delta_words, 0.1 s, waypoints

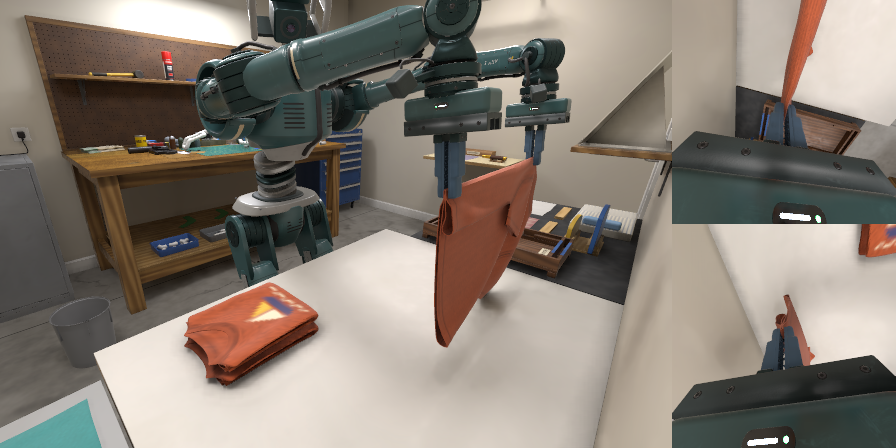R 157 105 426, 10 99 -9, -70 14 70, 4. L 437 108 711, 10 99 -9, -71 13 69, 4. Base. Camera 430, 1 35 94, 100 -1 0

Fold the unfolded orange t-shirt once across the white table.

R up 21 tipaway 0 open 1 L up 21 tipaway 0 close 4 B501500500
